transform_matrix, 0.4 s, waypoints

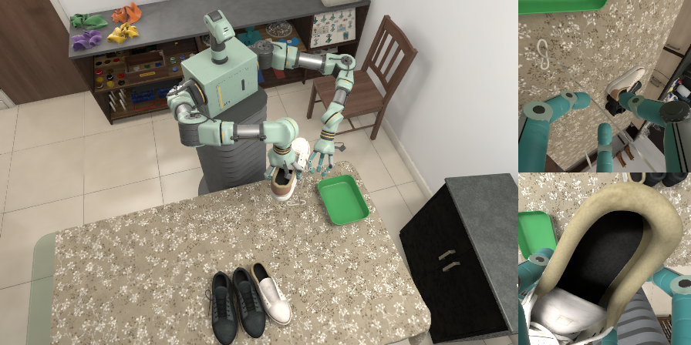R 543 -116 528, 0 0 -100, -84 -54 0, 81, tips 0 -68 146, 32 26 146, -26 24 144. L 554 110 312, 35 -54 -76, 93 15 33, 39, tips 0 28 146, 24 -13 146, -24 -14 146. Base. Camera 994 -568 1564, -41 32 -85, 64 77 -1
right matrix: 0.536 -0.844 -0.002 0.543 -0.844 -0.536 0.000 -0.116 -0.001 0.001 -1.000 0.528; gripper: 0.081; thumb: 0.000 -0.068 0.146; index: 0.032 0.026 0.146; middle: -0.026 0.024 0.144
left matrix: 0.064 0.933 0.353 0.554 0.828 0.148 -0.540 0.110 -0.556 0.327 -0.764 0.312; gripper: 0.039; thumb: 0.000 0.028 0.146; index: 0.024 -0.013 0.146; middle: -0.024 -0.014 0.146
base: 0.000 0.000 0.000

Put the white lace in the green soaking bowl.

right matrix: 0.536 -0.845 -0.002 0.544 -0.844 -0.536 0.006 -0.117 -0.007 -0.002 -1.000 0.529; gripper: 0.066; thumb: 0.000 -0.034 0.145; index: 0.024 0.006 0.142; middle: -0.012 -0.002 0.134
left matrix: 0.065 0.934 0.351 0.536 0.827 0.147 -0.543 0.050 -0.558 0.326 -0.763 0.286; thumb: 0.000 0.028 0.147; index: 0.024 -0.015 0.146; middle: -0.024 -0.014 0.147
base: 0.000 -0.001 0.001
